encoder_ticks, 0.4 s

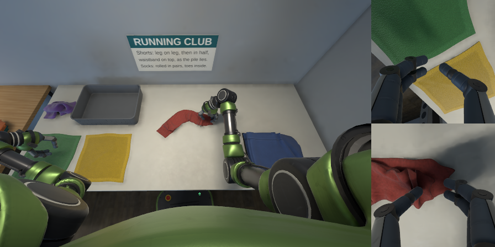R joints 5 11 93 38 -94 108, 549 -198 835, -1 -3 -100, -28 -96 3, 36, tips 0 -27 146, 12 26 147, -12 26 147. L joints 59 27 85 44 -115 95, 407 636 928, 0 0 -100, 72 -69 0, 20, tips 0 19 145, 12 -18 147, -12 -18 147. Torso joints 631. Base. Camera 99 -6 1619, 48 -6 -87, -11 -99 0
2106,2176,3107,2477,974,3273,36,0,-27,146,12,26,147,-12,26,147,2724,2359,3015,2548,738,3128,20,0,19,145,12,-18,147,-12,-18,147,631,0,0,2048

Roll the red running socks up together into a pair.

2109,2171,3078,2482,1000,3244,36,0,-27,146,12,26,147,-12,26,147,2724,2359,3016,2548,738,3128,20,0,19,145,12,-17,147,-12,-18,147,631,0,0,2048
